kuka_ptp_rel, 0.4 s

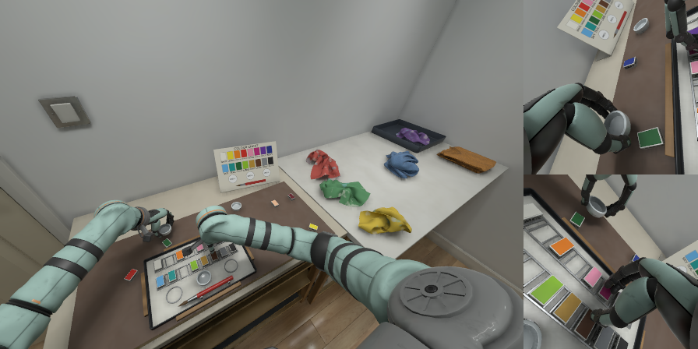R joints 40 26 -44 100 53 -105 88, 488 -87 51, -13 0 -99, 99 0 -13, 36, tips 13 15 105, 18 64 105, 4 63 105. L joints 58 19 -43 60 70 -62 9, 611 29 62, 2 -1 -100, -71 71 -2, 36, tips 13 -14 104, 18 -62 105, 3 -63 105. Torso joints 286. Base. Camera 115 -45 626, 67 -41 -62, -49 -87 4

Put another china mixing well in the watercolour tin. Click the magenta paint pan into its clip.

R: PTP_REL {A1 0.26, A2 0.03, A3 0.80, A4 0.94, A5 1.28, A6 -1.84, A7 0.50}
R: GRIP(36.9)
L: PTP_REL {A1 -9.53, A2 7.86, A3 -1.14, A4 26.79, A5 -5.84, A6 -8.04, A7 17.67}
L: GRIP(21.6)
L: SET_thumb({thumb_x -0.2, thumb_y 4.9, thumb_z 0.0})
L: SET_index({index_x 0.5, index_y -3.1, index_z -0.5})
L: SET_middle({middle_x -0.1, middle_y -1.0, middle_z 0.3})
